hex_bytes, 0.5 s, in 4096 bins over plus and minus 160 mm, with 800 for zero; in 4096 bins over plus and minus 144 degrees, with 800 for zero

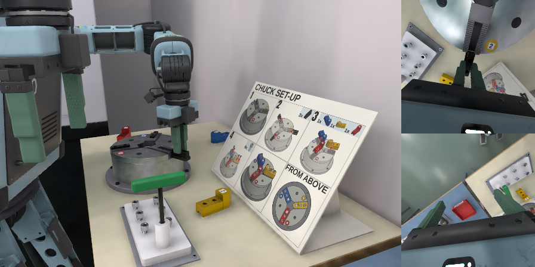R -174 113 363, 0 100 0, 1 0 100, 110. L -62 298 798, 1 100 -1, 62 0 78, 13. Base. Camera 413, -1 31 95, 100 2 0

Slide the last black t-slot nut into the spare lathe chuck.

8008008008008008000008848007EE800800800FF9800800800
